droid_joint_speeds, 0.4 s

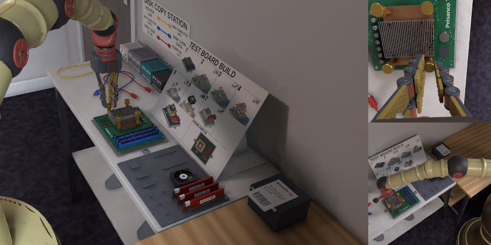R joints -46 65 13 43 0 59 141, 591 591 79, 0 0 -100, -100 8 0, 15. Torso joints 265. Camera 42 -562 830, 51 67 -55, 81 -58 4

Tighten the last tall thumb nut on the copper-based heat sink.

[0.00, -0.01, 0.01, 0.01, 0.00, -0.02, 0.10, 1.00, 0.000]
